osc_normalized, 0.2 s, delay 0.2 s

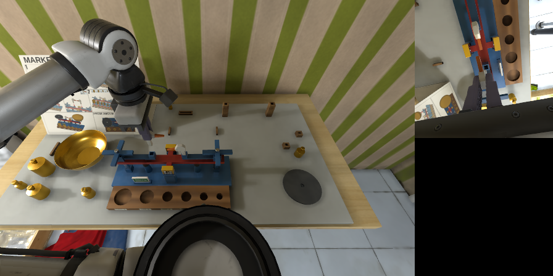R 538 156 230, 0 0 -100, -100 -1 0, 9. Base. Head 0 52. Camera 245 0 586, 61 0 -79, 0 -100 0

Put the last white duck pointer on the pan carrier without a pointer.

[0.001, 0.004, -0.017, 0.000, 0.000, 0.000, 1.00, 0.000, 0.000, 0.000, 0.000, 0.000]
